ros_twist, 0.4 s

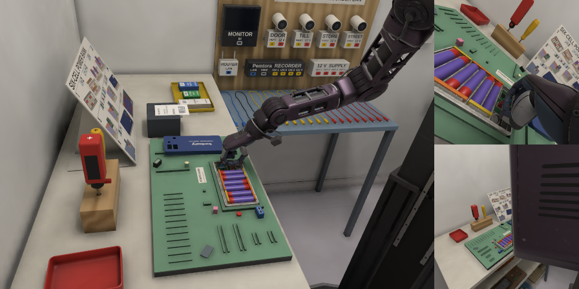R 249 -441 36, 5 -2 -100, 84 -53 5, 0, tips 14 34 89, 17 42 90, 6 36 57, -8 34 51, -18 33 46. Base. Camera 778 101 603, -55 -63 -55, -78 62 7

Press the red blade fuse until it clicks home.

twist: {linear: {x: 0.000, y: 0.001, z: -0.013}, angular: {x: 0.00, y: 0.00, z: 0.00}}
gripper: {position: 0.000}
thumb: {thumb_x: 0.012, thumb_y: 0.057, thumb_z: -0.045}
index: {index_x: 0.012, index_y: -0.047, index_z: -0.046}
middle: {middle_x: 0.000, middle_y: 0.001, middle_z: -0.005}
ring: {ring_x: 0.000, ring_y: 0.003, ring_z: -0.005}
little: {little_x: 0.000, little_y: 0.004, little_z: -0.002}
cmd_vel: {linear: {x: 0.000, y: 0.000}, angular: {z: 0.000}}
